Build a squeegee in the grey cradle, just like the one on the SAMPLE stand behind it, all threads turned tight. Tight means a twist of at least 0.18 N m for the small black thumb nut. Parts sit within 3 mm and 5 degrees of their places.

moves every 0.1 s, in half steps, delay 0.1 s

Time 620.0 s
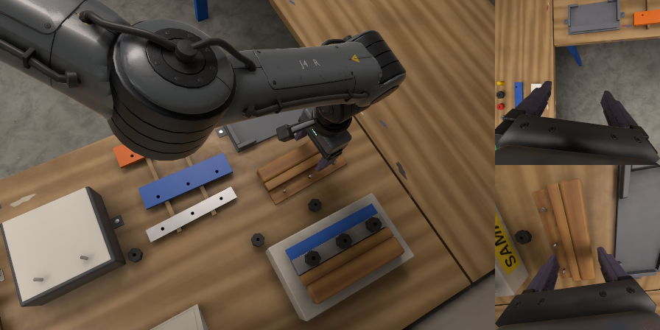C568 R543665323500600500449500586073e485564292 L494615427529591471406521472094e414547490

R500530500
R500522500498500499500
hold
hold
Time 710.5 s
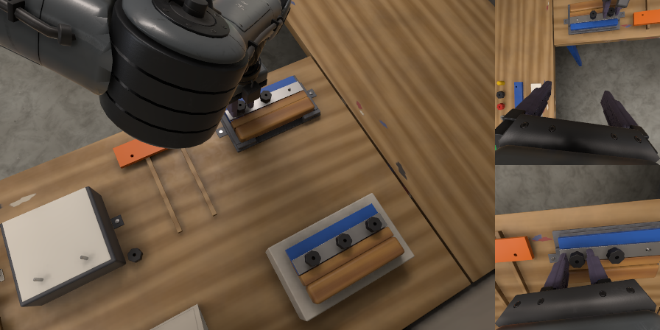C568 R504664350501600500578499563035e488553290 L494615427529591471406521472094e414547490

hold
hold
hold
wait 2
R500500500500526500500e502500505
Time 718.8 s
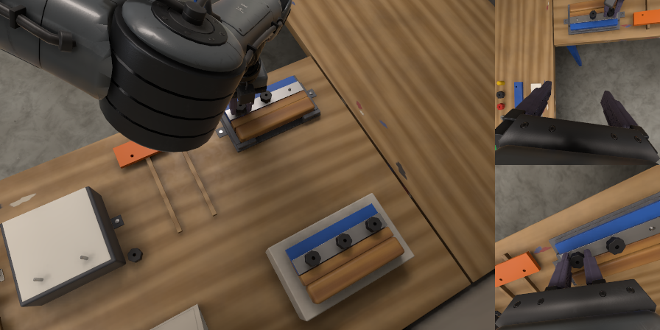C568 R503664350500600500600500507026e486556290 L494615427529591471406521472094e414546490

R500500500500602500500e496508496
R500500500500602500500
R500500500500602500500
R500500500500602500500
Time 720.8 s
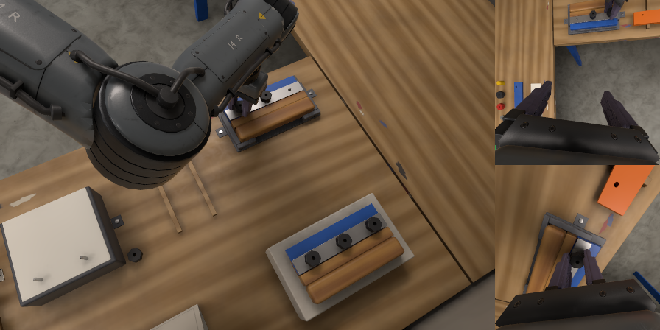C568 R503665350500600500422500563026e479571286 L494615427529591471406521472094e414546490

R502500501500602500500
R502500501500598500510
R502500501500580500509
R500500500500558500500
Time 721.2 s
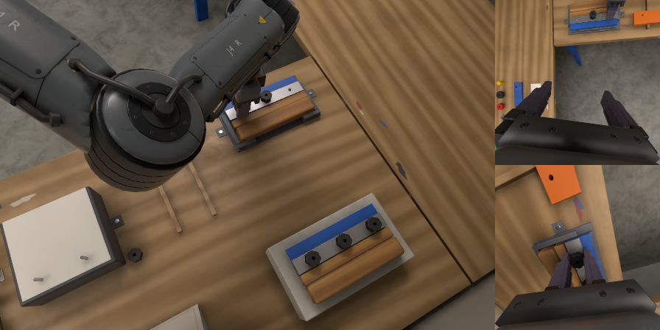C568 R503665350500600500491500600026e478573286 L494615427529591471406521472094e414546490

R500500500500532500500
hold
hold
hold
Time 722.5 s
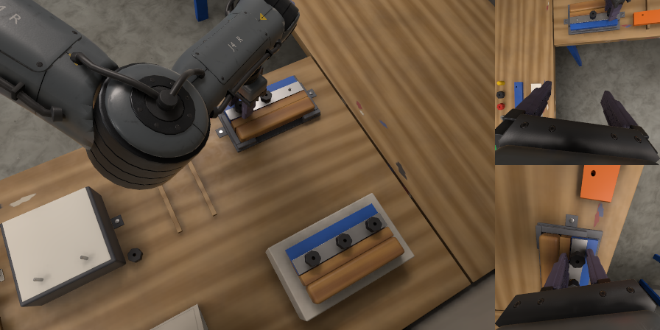C568 R504665350500600500416500555035e480569286 L494615427529591471406521472094e414546490

R500500500500398500500
R498500499500398500500e509484500
R500500500500398500500
R500500500500398500500
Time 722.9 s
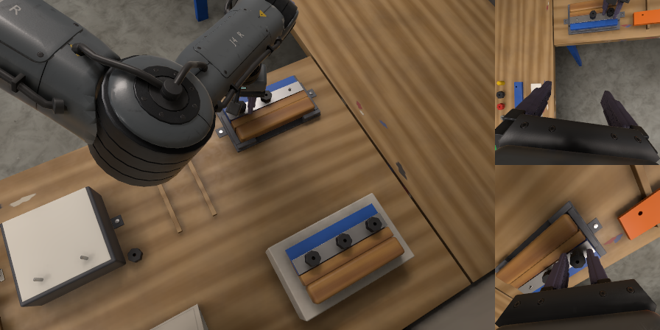C568 R503665350500600500402500480035e481566287 L494615427529591471406521472094e414547490

R500500500500400500500
R500500500500400500500
R500500500500398500500
R500500500500398500500e509482504
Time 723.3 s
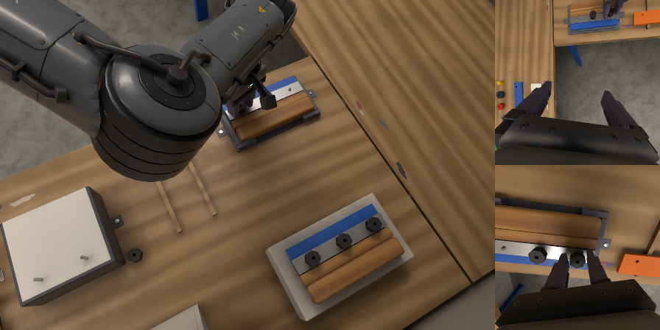C568 R503665350500600500452500412035e483564287 L494615427529591471406521472094e414547490

R500498500500398500500
R500498500500398500500
R500500500500398500500
R500500500500398500500
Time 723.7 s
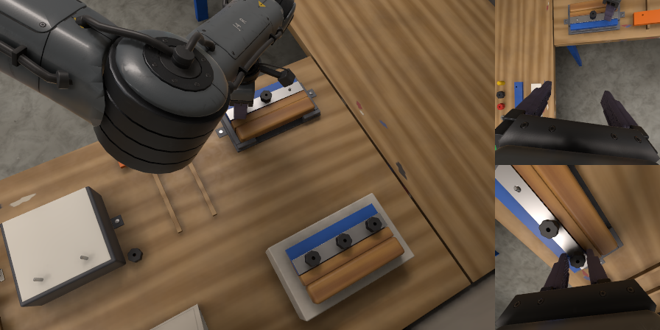C568 R503665350500600500518500402035e484561288 L494615427529591471406521472094e414547490

R500500500500398500500
R500500500500400500500
R500500500500400500500e508484506
R500500500500398500500
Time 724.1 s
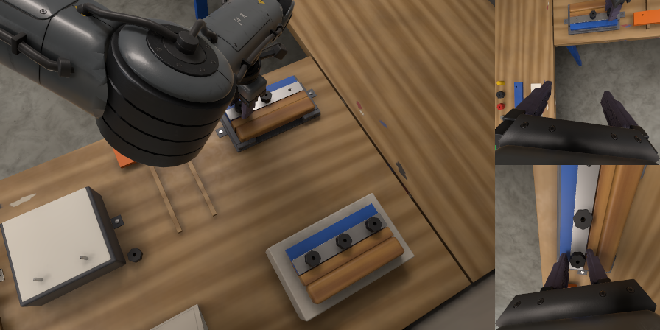C568 R503665350500600500582500442035e486558289 L494615427529591471406521472094e414547490

R500500500500398500500
R500500500500398500500
R500500500500398500500
R500500500500402500465e509482509
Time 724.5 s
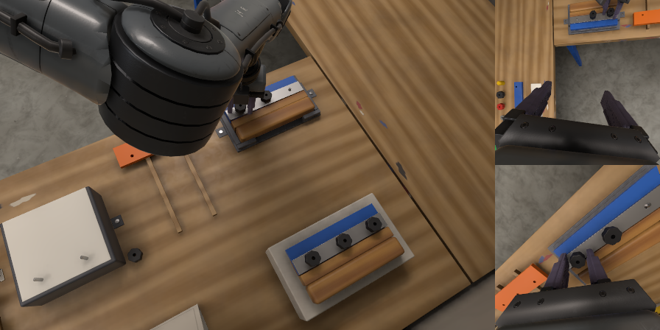C568 R504665350501600500599499517035e487555290 L494615427529591471406521472094e414547490

R500500500500420500500
R500500500499442502500
R500500500499470502500
hold
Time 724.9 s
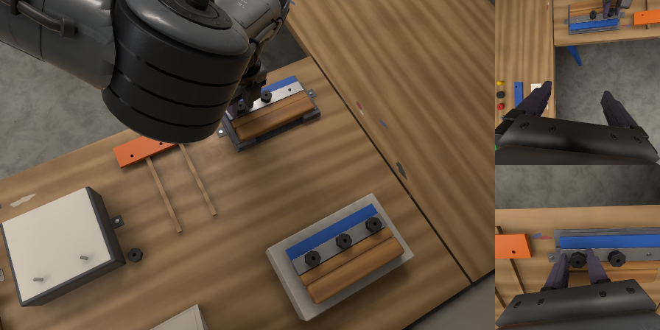C568 R503665350500600500576500565027e488553292 L494615427529591471406521472094e414547490

hold
R500500500500500500500
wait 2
R500500500500526500500
R500500500500556500500
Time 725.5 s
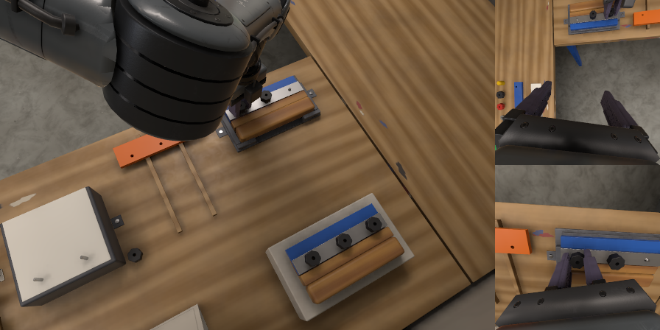C568 R503665350500600500580500560026e488553291 L494615427529591471406521472094e414547490

R500500500500578500500
R500500500500594500500
R500500500500600500500
R500500500500602500500
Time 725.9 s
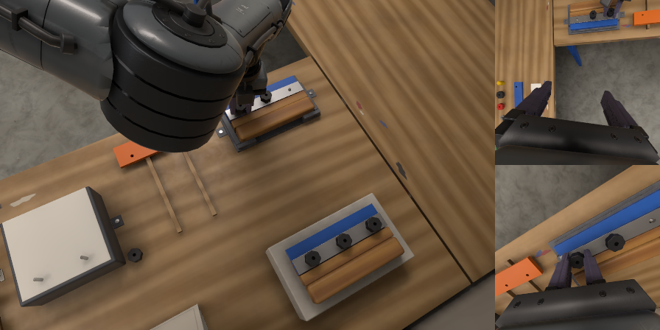C568 R503665350500600500599500487026e487556290 L494615427529591471406521472094e414547490

R500500500500602500500
R500500500500602500500e496508496
R500500500500602500500
R500500500500602500500
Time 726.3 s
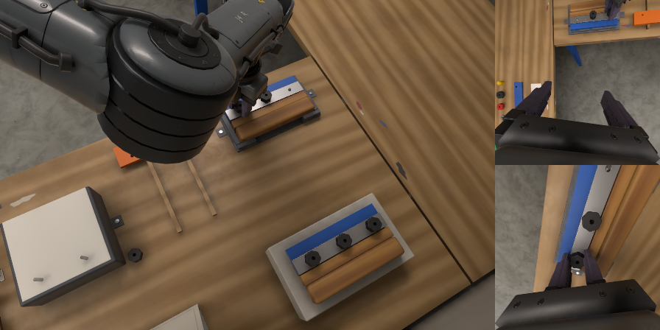C568 R504665350500600500569500428026e485559289 L494615427529591471406521472094e414547490

R500500500500602500500
R500500500500604500500
R500500500500604500500
R500500500500602500500
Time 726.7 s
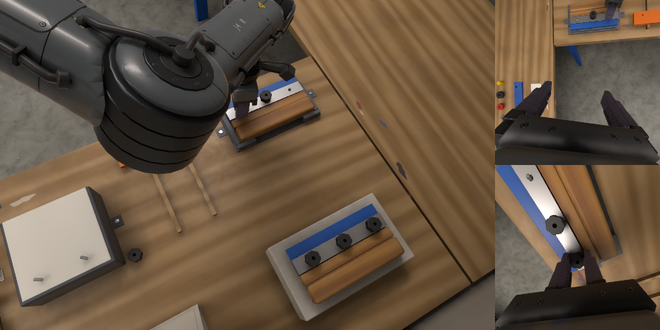C568 R504665350500600500488500401026e483563287 L494615427529591471406521472094e414547490

R500500500500602500500
R500500500500602500500e495508497
R500500500500602500500
R500500500500602500500
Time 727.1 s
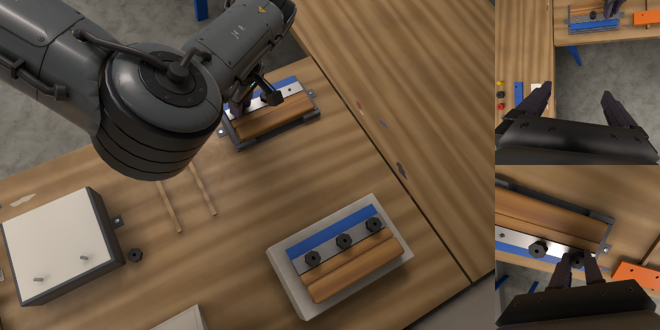C568 R503665350500600500428500431026e482565287 L494615427529591471406521472094e414546490

R500500500500602500500
R500500500500602500500
R500500500500602500500
R500500500500604500500e497508501
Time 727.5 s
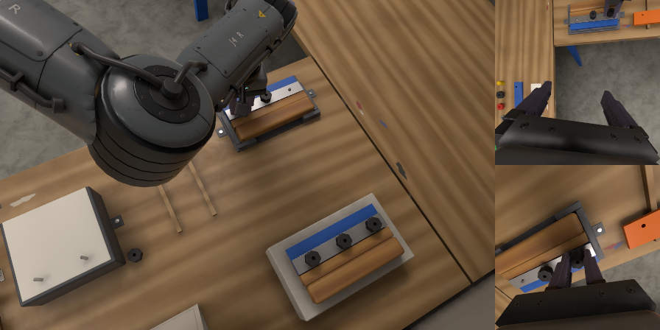C568 R503665350500600500401500511026e480568286 L494615427529591471406521472094e414546490

R502500501500604500500
R502500501500602500500
R502500501500602500500
R500500500500602500500
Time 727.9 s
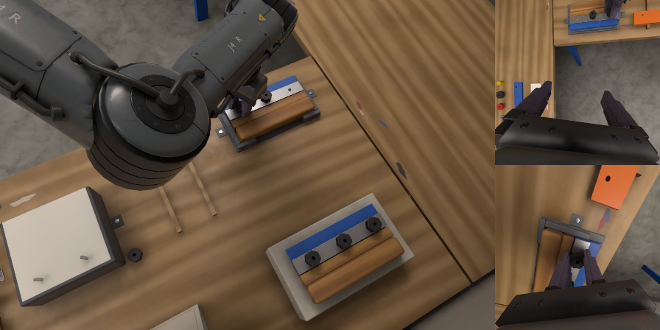C568 R503665350500600500437500578026e479571286 L494615427529591471406521472094e414547490

R500500500500602500500
R500500500500600500510
R500500500500580500509
R500500500500558500500e499502502
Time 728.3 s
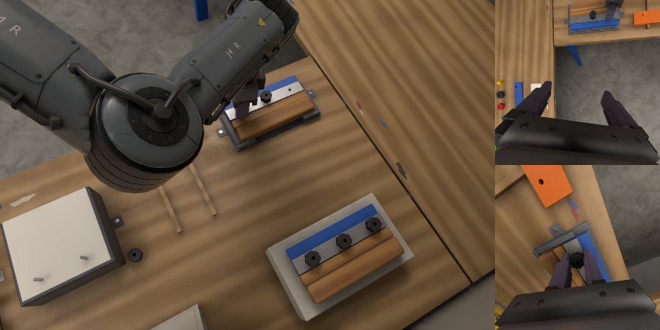C568 R503665350500600500494500600033e477574286 L494615427529591471406521472094e414547490

R500500500500532500500
hold
hold
hold
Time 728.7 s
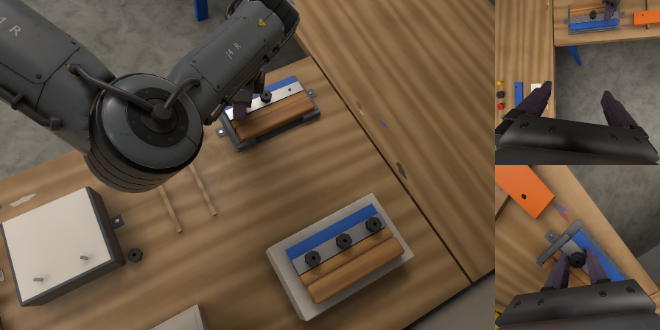C568 R503665350500600500508500600035e477573286 L494615427529591471406521472094e414547490

hold
R500500500500474500500
R500500500500444500500
R502500501500422500500
R500500500500406500500
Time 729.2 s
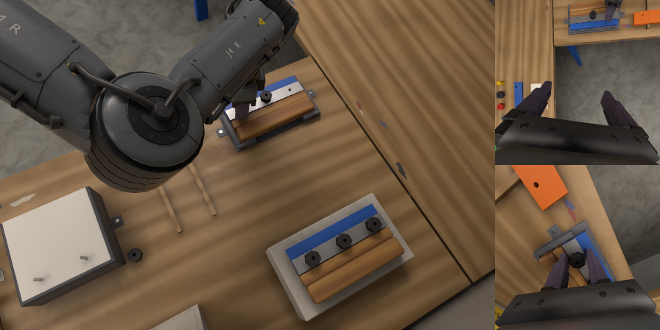C568 R504665350500600500471500596035e478572286 L494615427529591471406521472094e414547490

R500500500500400500500
R500500500500398500500
R500500500500398500500e510482503
R500500500500398500500
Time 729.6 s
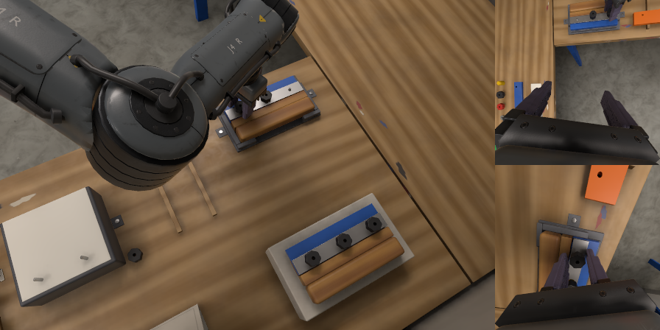C568 R503665350500600500413500549035e479569286 L494615427529591471406521472094e414546490

R500500500500398500500
R498500499500398500500
R500500500500396500500
R502500501500396500500
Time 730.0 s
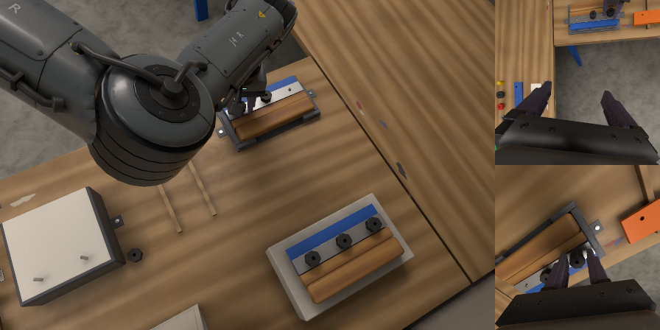C568 R503665350500600500404500473035e481567286 L494615427529591471406521472094e414546490

R500500500500398500500
R500500500500398500500
R500500500500398500500e510482503
R500498500501398498500
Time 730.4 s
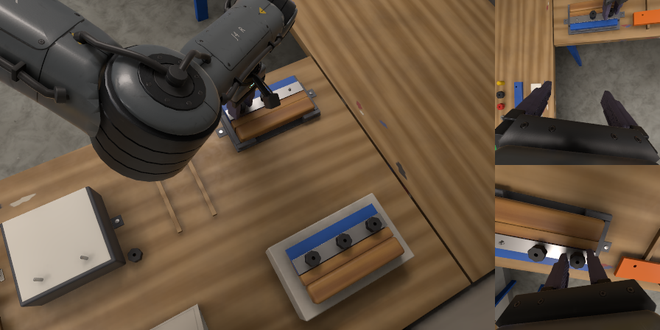C568 R503665350500600500451500413035e483564287 L494615427529591471406521472094e414546490

R500498500501398498500
R498500499500398500500
R500500500500398500500
R502500501500398500500
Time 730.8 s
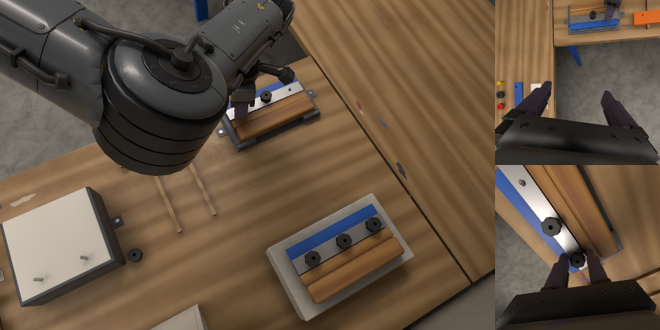C568 R503665350500600500527500404035e484561288 L494615427529591471406521472094e414547490

R500500500498398499500e510482507
R500500500500398500500
R500500500500398500500
R501500498500398500500
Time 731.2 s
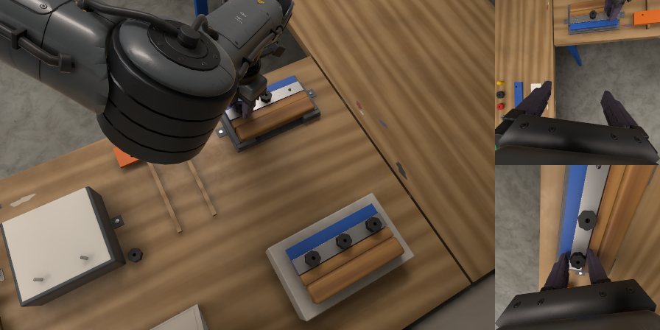C568 R504665350500600500587500450035e486558289 L494615427529591471406521472094e414547490

R500500500500398500500
R500500500500398500500
R499500502500398500500
R500500500500400500465e509480509
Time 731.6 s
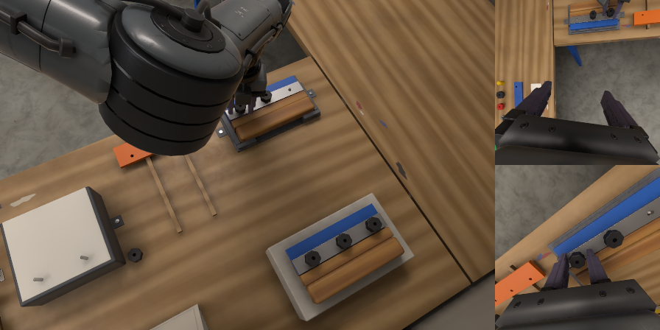C568 R503665350500600500594500535035e487556290 L494615427529591471406521472094e414547490

R500500500500418500500
R500498500500442500500
R500500500500470500500
hold
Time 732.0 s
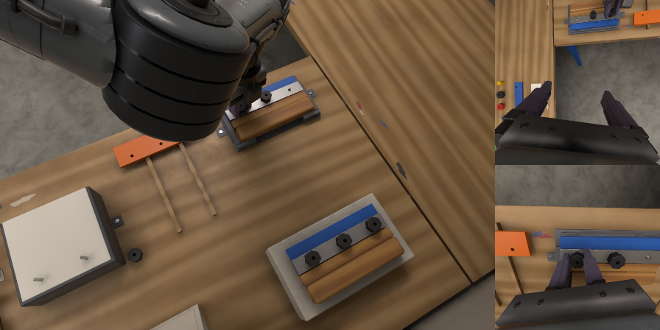C568 R503665350500600500575500566025e488553291 L494615427529591471406521472094e414547490

hold
hold
R500500500500500500500
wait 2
R502500501500526500500
R502500501500554500500
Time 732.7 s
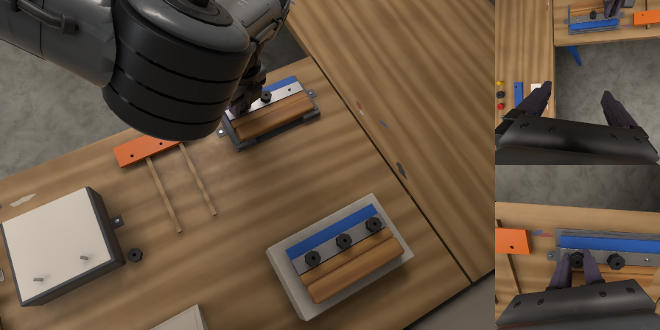C568 R503665350500600500580500560025e488553291 L494615427529591471406521472094e414546490

R502500501500576500500
R500500500500592500500
R500500500500598500500
R500500500500600500500
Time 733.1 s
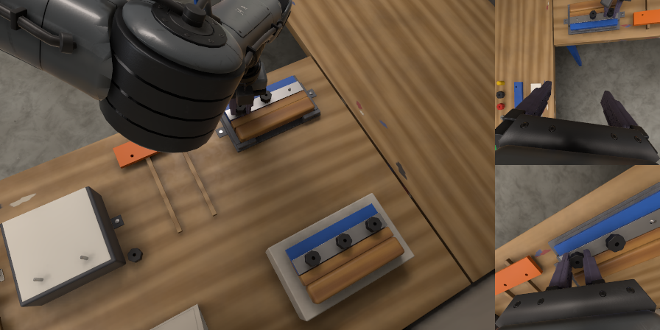C568 R503665350500600500600500499024e487556290 L494615427529591471406521472094e414547490

R502500501500600500500
R502500501500600500500
R502500501500600500500e496508496
R500500500500600500500
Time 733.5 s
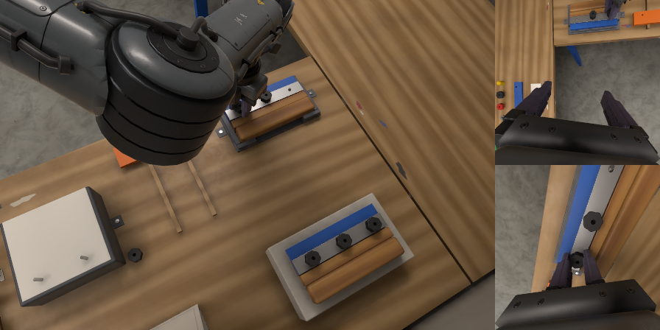C568 R503665350500600500564500423024e485559289 L494615427529591471406521472094e414547490

R500500500500600500500
R500500500500600500500
R500500500500600500500
R500500500500600500500
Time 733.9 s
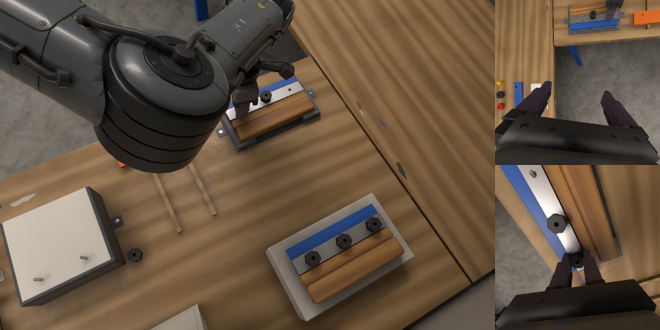C568 R503665350500600500503500400024e484562288 L494615427529591471406521472094e414547490

R500500500500600500500
R500500500500596500500e496506498
R500500500500578500500
R500500500500560500500
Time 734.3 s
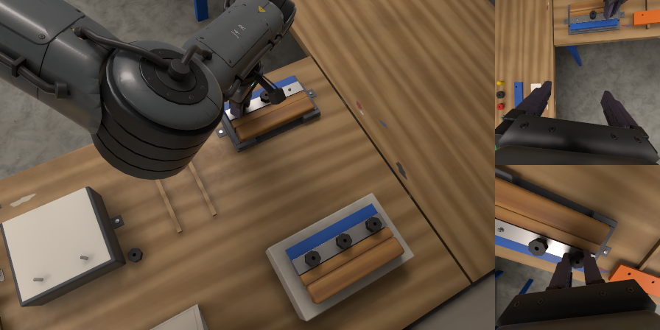C568 R503665350500600500438500421024e482564287 L494615427529591471406521472094e414546490

R500500500500548500500
R500500500500544500500
R500500500500542500500
R500500500500542500500
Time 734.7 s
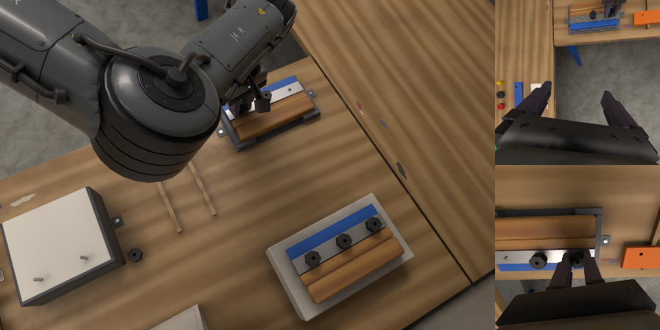C568 R503665350500600500413500451024e482566287 L494615427529591471406521472094e414546490

R500500500500542500500
R500500500500542500500
R500500500500542500500
R500500500500542500500
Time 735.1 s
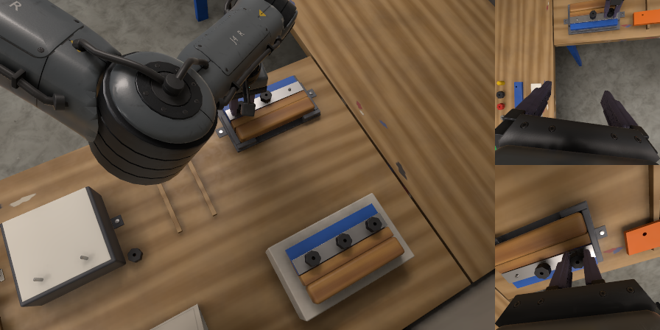C568 R503665350500600500403500477024e481567286 L494615427529591471406521472094e414546490

R500500500500542500500
R500500500500542500500
R500500500500542500500
R500500500500542500500
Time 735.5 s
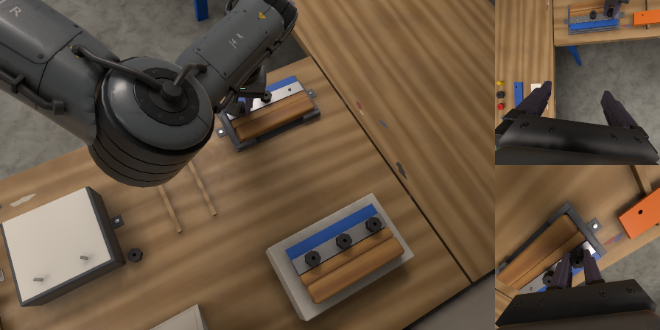C568 R503665350500600500401500514024e480569286 L494615427529591471406521472094e414546490

R500500500500544500500
R500500500500544500500
R500500500500542500500e500500500
R500500500500542500500
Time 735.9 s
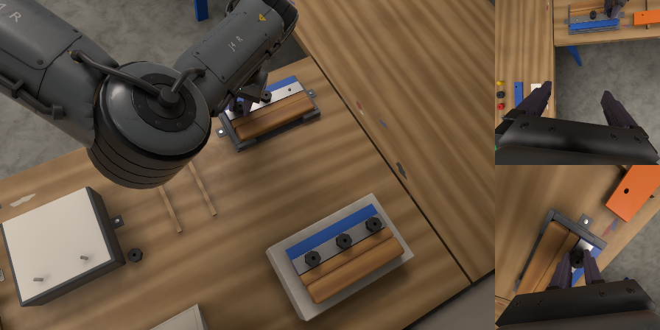C568 R503665350500600500409500540024e480569286 L494615427529591471406521472094e414546490

R500500500500544500500
R500500500500544500500
R501500498500534500500
R500500500500490500500
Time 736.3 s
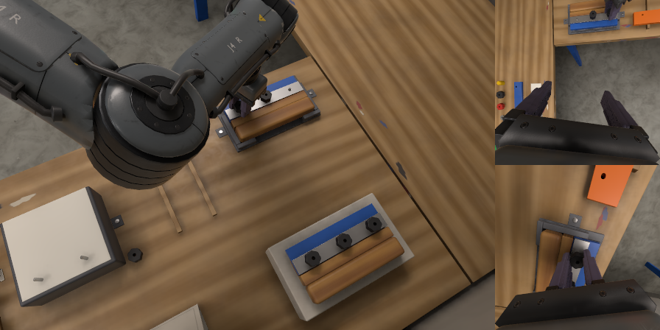C568 R503665350500600500424500564024e479570286 L494615427529591471406521472094e414546490

hold
hold
hold
hold
R500500500500510500500
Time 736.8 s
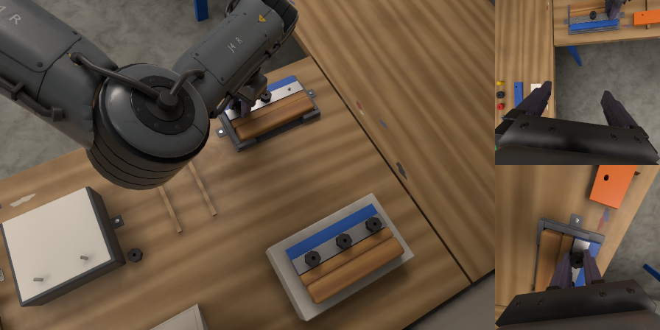C568 R503665350500600500419500558024e479570286 L494615427529591471406521472094e414546490

R500500500500522500500
R500500500500530500500
R500500500500530500500
R500500500500518500500
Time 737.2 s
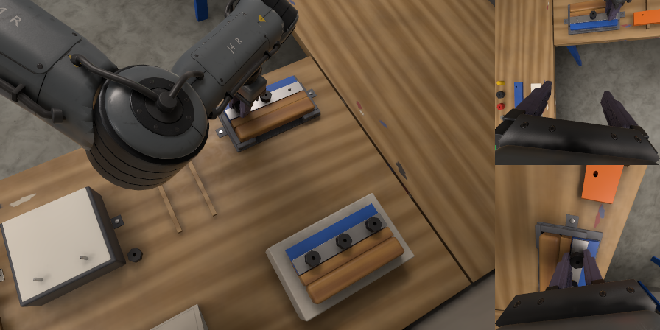C568 R503665350500600500430500571024e479571286 L494615427529591471406521472094e414546490

hold
hold
R502500501500506500511
hold
hold
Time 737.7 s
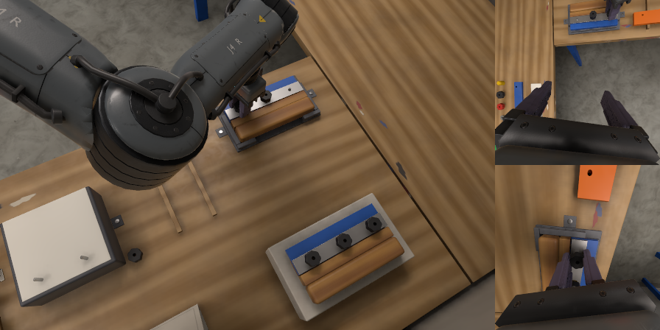C568 R503665350500600500431500573024e479571286 L494615427529591471406521472094e414546490

hold
hold
R498500499
R498500499500500500500
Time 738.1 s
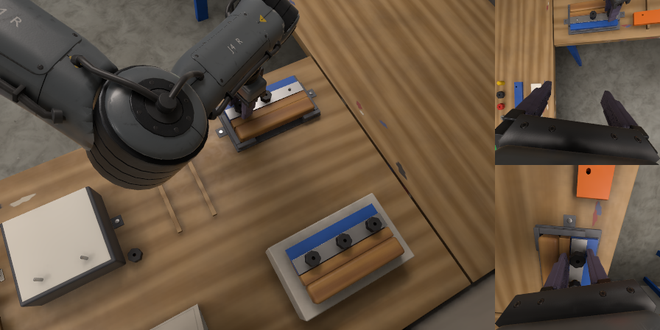C568 R504665350500600500432500574035e479571286 L494615427529591471406521472094e414546490

hold
hold
R499476497500498500500e506482492
R493454487500490500500e510460480
